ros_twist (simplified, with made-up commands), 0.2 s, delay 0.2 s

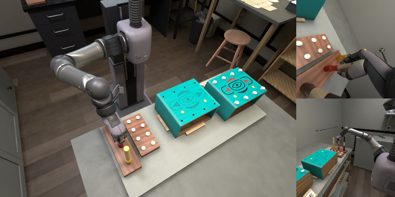R 543 -326 141, -1 -13 -99, 98 17 -3, 12, tips 13 25 104, 20 50 105, 5 50 105, -8 34 52. Base. Camera 800 -374 708, -50 33 -80, 49 87 4

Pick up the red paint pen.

twist: {linear: {x: -0.002, y: 0.094, z: 0.101}, angular: {x: 0.44, y: 0.04, z: 0.00}}
gripper: {position: 0.000}
thumb: {thumb_x: 0.000, thumb_y: 0.000, thumb_z: 0.000}
index: {index_x: 0.000, index_y: 0.000, index_z: 0.000}
middle: {middle_x: 0.000, middle_y: 0.000, middle_z: 0.000}
ring: {ring_x: 0.000, ring_y: 0.000, ring_z: -0.005}
cmd_vel: {linear: {x: 0.000, y: 0.000}, angular: {z: 0.00}}
